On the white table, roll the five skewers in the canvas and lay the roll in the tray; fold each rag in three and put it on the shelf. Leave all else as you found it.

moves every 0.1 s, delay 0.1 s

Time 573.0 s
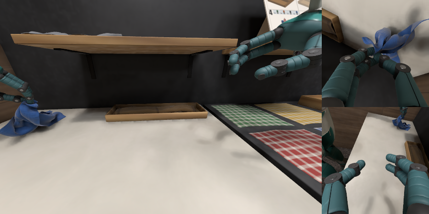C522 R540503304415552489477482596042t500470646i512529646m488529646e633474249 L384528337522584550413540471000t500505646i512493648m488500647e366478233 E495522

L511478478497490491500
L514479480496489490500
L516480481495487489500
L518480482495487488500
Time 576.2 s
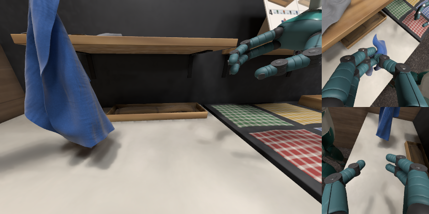C522 R540503304415552489477482596042t500470646i512529646m488529646e633474249 L453469303551574543576483437000t500505646i512493648m488500647e369454234 E495522

L522488500492488490500e508497516
L522489500492488490500
L520490500492489490500
L515493500493491492500
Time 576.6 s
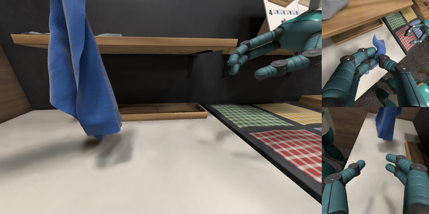C522 R540504304415552489477482596042t500470646i512529646m488529646e633475249 L461465303554572543582467453000t500505646i512493648m488500647e372453241 E495522

L509495500496494495500
L504498500
hold
hold
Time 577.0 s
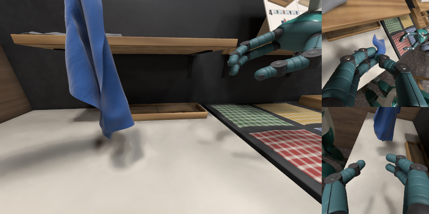C522 R540504304415552489477482596042t500470646i512529646m488529646e633475249 L464463303555572543583462458000t500505646i512493648m488500647e373452242 E495522

hold
hold
hold
hold
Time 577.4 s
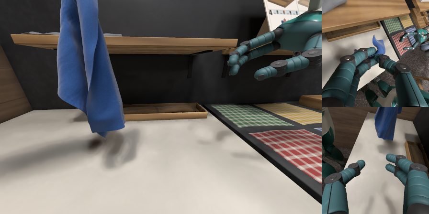C522 R540504304415552489477482596042t500470646i512529646m488529646e633475249 L464463303555572543583462458000t500505646i512493648m488500647e373452242 E495522

hold
hold
hold
hold
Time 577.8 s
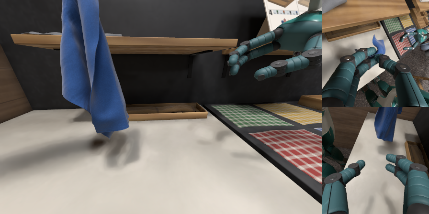C522 R540504304415552489477482596042t500470646i512529646m488529646e633475249 L464463303555572543583462458000t500505646i512493648m488500647e373452242 E495522

hold
hold
hold
hold
